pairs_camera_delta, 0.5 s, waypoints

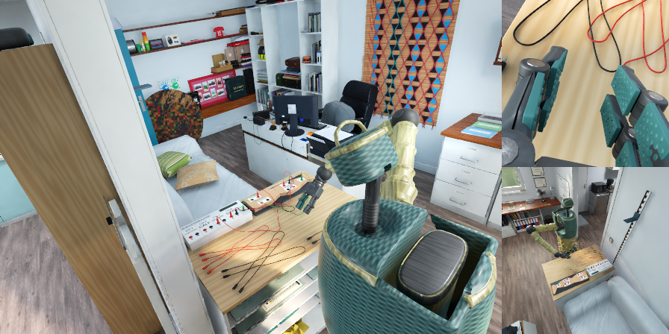R 293 230 1572, -53 85 -6, -61 -32 73, 44. Base. Camera 1954, -13 -87 -48

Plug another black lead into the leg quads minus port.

position x=+33 y=+113 z=-40 rotation rx=-9.0 ry=+5.1 rz=+24.1 | base forward=+0 left=+0 turn_left=+0.0
